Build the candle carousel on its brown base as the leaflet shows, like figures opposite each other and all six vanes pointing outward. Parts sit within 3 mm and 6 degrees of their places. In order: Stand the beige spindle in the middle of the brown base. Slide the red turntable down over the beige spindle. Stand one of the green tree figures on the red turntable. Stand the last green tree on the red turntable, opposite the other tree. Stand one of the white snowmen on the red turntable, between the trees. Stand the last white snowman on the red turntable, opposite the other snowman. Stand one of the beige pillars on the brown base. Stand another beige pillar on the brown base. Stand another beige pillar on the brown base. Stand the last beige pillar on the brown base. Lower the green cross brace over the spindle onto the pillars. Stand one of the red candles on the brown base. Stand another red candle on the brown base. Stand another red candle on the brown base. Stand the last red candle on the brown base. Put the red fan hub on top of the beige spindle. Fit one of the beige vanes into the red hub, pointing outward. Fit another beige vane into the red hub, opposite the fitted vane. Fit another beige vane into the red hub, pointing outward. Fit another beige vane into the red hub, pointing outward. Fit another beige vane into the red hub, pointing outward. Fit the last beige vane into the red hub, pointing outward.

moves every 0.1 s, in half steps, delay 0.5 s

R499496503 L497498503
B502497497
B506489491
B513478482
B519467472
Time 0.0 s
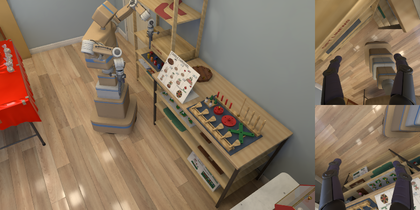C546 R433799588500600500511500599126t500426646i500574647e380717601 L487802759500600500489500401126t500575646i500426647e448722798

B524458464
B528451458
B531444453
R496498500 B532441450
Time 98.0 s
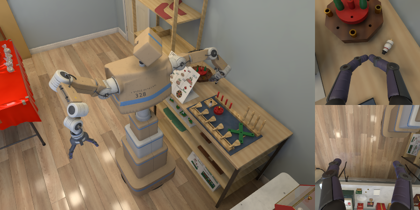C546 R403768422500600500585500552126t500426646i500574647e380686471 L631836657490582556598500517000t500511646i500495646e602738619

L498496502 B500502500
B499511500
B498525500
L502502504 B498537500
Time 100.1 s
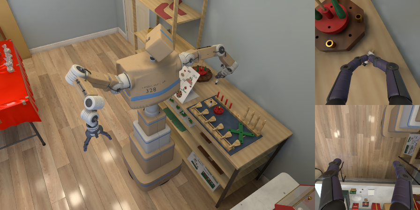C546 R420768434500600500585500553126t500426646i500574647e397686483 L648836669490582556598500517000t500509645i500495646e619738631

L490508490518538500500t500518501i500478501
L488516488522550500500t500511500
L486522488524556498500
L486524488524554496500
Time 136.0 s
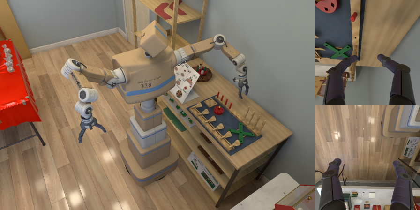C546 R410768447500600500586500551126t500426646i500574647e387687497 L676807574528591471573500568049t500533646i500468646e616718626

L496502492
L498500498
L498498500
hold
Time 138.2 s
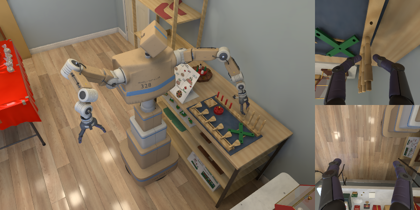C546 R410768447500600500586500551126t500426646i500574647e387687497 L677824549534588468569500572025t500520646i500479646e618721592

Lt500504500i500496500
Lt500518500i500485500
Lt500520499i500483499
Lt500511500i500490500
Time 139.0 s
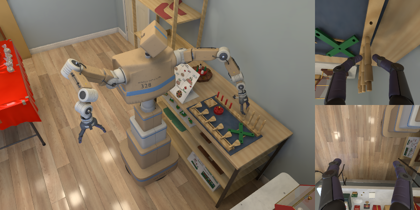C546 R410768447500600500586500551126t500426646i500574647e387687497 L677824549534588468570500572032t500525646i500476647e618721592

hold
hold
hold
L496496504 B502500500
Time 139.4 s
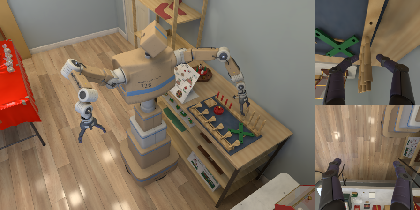C546 R410768447500600500586500551126t500426646i500574647e387687497 L677824549534588468570500572042t500530646i500471646e618721592

L494496508 B504500500
L492498512 B505500500
L492498514 B507500500
L490496518 B509500500
L486496520 B511500500
L486496520 B512500500
L484498524 B513500500
L482498528 B515500500
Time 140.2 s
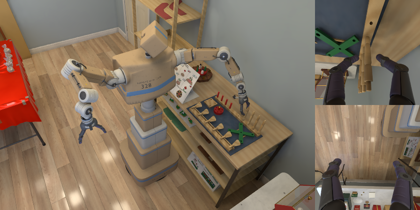C546 R410768446500600500586500551126t500426646i500574647e388687496 L677824549534588468570500572042t500530646i500471646e618721592

L482498528 B516500500
L482496530 B517500500
L480496530 B516500500
L481496532 B517500500
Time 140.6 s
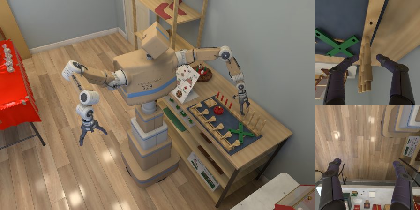C546 R412768442500600500586500551126t500426646i500574647e390687492 L677824549534588468570500572042t500530646i500471646e621719591

L481496532e498490516 B518500500
L480498528e498492514 B517500500
L480498528e498492516 B517500500
L480498530e498494518 B516500500
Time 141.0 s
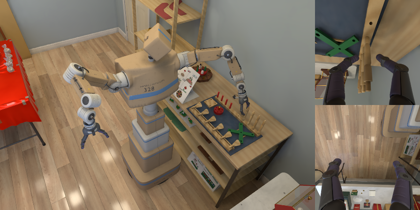C546 R416768437500600500586500551126t500426646i500574647e393687487 L677824549534588468570500572042t500530646i500471646e624716590

L484496528e498494516 B515500500
L484496526e498496516 B514500500
L484496522e498496512 B513500500
L486498520e498496510 B511500500
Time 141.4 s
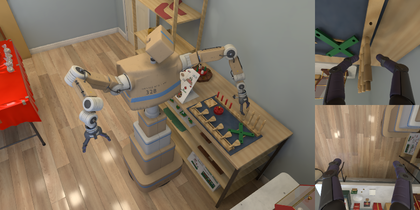C546 R419768431500600500586500551126t500426646i500574647e397687481 L677824549534588468569500572042t500530646i500471646e627714589

L490498518e498496508 B509500500
L490498514 B508500500
L492496512 B506500500
L494496508 B504500500
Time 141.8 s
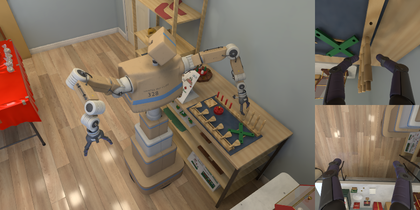C546 R422768426500600500586500551126t500426646i500574647e400686475 L677824549534588468570500572042t500530646i500471646e630712588

hold
hold
L500500502t500498500i500502500
L500502500t500495500i500505500
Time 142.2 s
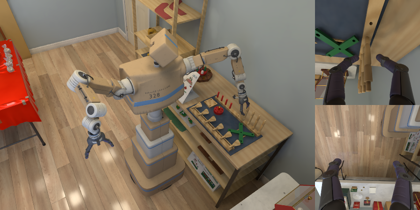C546 R424768422500600500586500551126t500426646i500574647e402687472 L677824549534588468570500572042t500530646i500471646e631711587

L502506498t500495500
L502506498t500498499
L502504498t500493498i500511497
L500502500t500497499i500503499
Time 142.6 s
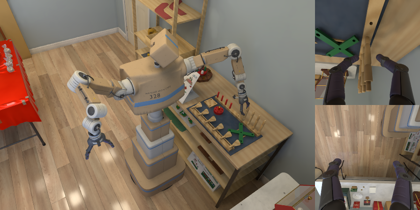C546 R425768421500600500586500551126t500426646i500574647e402687471 L677824549534588468570500572042t500530646i500471646e632711586

L500500502t500494499i500508498
Lt500503502i500495502
hold
Lt500504501
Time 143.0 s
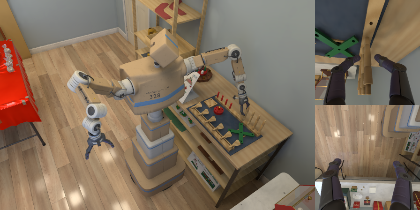C546 R425768421500600500586500551126t500426646i500574647e403687471 L677825549534589468570500572033t500525646i500475646e632713586

hold
hold
Lt500495500i500505500
hold
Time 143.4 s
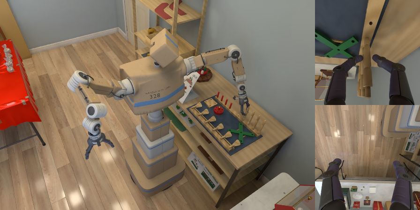C546 R425768421500600500586500551126t500426646i500574647e403687471 L678826549534589468570500572022t500520645i500482645e632713586

Lt500495500i500505500
Lt500495500i500505500
Lt500495500i500505500
Lt500495500i500505500
Lt500495500i500505500
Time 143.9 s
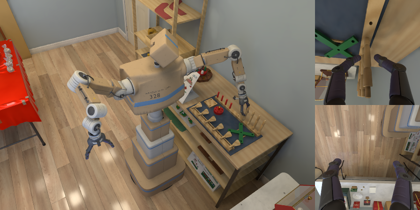C546 R425768421500600500586500551126t500426646i500574647e403687471 L678826549534588468570500572030t500524646i500477647e632713586

Lt500497499i500506498
Lt500491496i500515493
Lt500486493i500524488
Lt500484492
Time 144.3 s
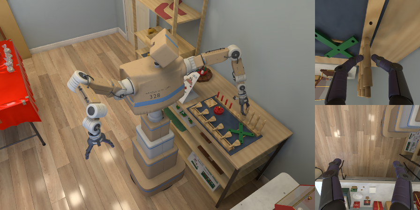C546 R425768421500600500586500551126t500426646i500574647e403687471 L678826549534588468570500572017t500517646i500483647e632713586

Lt500484493i500524489
hold
hold
L498492500
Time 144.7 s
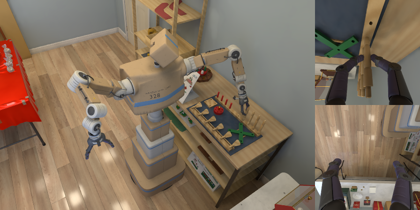C546 R425768421500600500586500551126t500426646i500574647e403687471 L678826549534589468570500572013t500515646i500485646e632713586

L498484500
L498472502
L496462506
L490450516498508500500
L481444532498518500500
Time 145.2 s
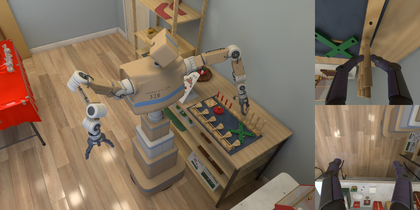C546 R425768421500600500586500551126t500426646i500574647e403687471 L678826549534588468570500572012t500514646i500486646e632713586

L469444557500532500500e473450532
L459444577500544500500e469452535
L448450595500554500500e469460543
L442458605500560500500e473474544
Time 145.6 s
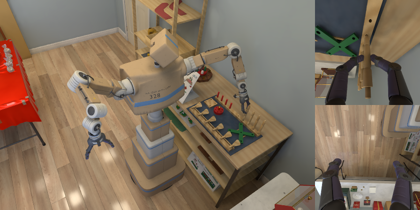C546 R425768421500600500586500551126t500426646i500574647e403687471 L677820549533588467570500572012t500514646i500486646e631710587

L440468613500566500500e481490540
L438478615500568502500e491506538
L436488617500568502500e499518536
L438494615498568500500e505528534
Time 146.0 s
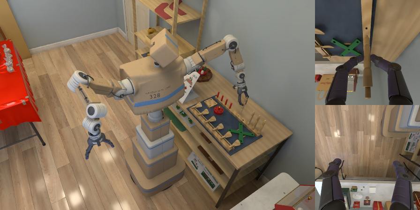C546 R425768421500600500586500551126t500426646i500574647e403687471 L671809561525588460585500553012t500514646i500486646e625699594

L436498617498570500500
L434498617500568502500
L436500615500568502500
L434502615500568500500
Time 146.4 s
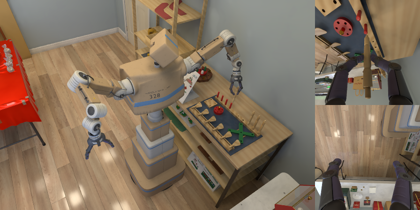C546 R425768421500600500586500551126t500426646i500574647e403687471 L658803583505588453599500511012t500514646i500486646e621696602

L436508613500568500500
L434512615500568500500
L436518613500566500500
L434524611502566500500
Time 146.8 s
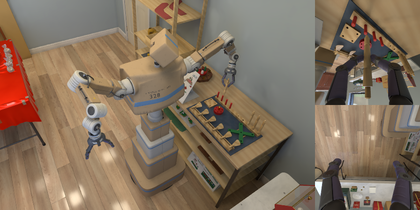C546 R425768421500600500586500551126t500426646i500574647e403687471 L645803607483588456593500464012t500514646i500486646e621702609

L436526609502564500500
L436526609502566500500
L436526609500566500500
L436526611502566500500
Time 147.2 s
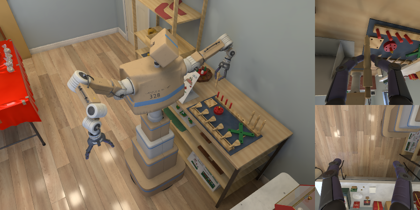C546 R425768421500600500586500551126t500426646i500574647e403687471 L631805631465588468566499425012t500514646i500486646e622711615

L438524607502562500500
L442522603502558498500
L449520589502550498500
L461516571502540498500
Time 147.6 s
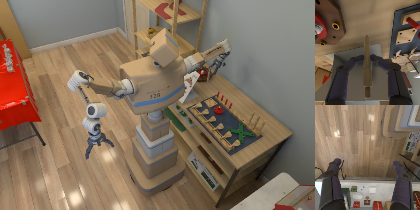C546 R425768421500600500586500551126t500426646i500574647e403687471 L618811653454588487526499403012t500514646i500486646e624722618

L477512544502526500500
L486506524502514500500
L494502510
L496500506502502498500
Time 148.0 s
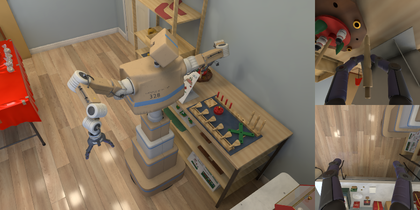C546 R425768421500600500586500551126t500426646i500574647e403687471 L606816674453588506484498401012t500514646i500486646e625731620

L498498502500502498500
hold
hold
hold
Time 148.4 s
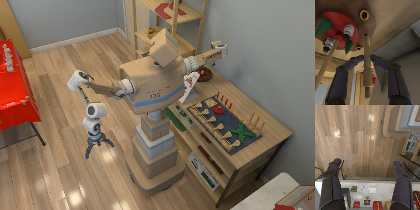C546 R425768421500600500586500551126t500426646i500574647e403687471 L601819682454588514468499405012t500514646i500486646e623734621

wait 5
L498498500
hold
hold
L500498500
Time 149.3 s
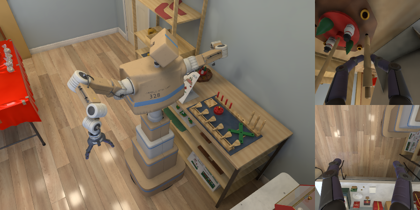C546 R425768421500600500586500551126t500426646i500574647e403687471 L601819683455588515467499406012t500514646i500486646e623734621

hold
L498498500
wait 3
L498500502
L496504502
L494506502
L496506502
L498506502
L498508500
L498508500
